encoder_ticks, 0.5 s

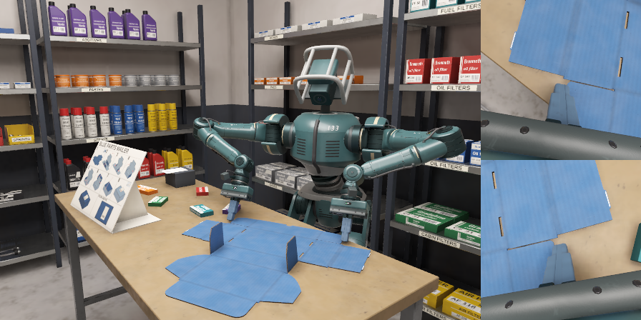R joints 103 54 -121 127 -129 63 86, 452 -213 815, 50 -1 -86, -1 -100 0, 0. L joints 103 52 -122 127 -129 65 89, 449 204 815, 50 2 -86, 2 -100 -1, 0. Torso joints 297. Base. Camera 1593 477 1303, -85 -48 -20, -49 87 -1
3219,2665,667,3492,580,2767,3023,0,3224,2635,661,3497,578,2785,3062,0,297,0,0,2048

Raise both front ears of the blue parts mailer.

3245,2663,692,3501,626,2780,3007,0,3222,2633,663,3495,578,2776,3061,0,297,0,0,2048
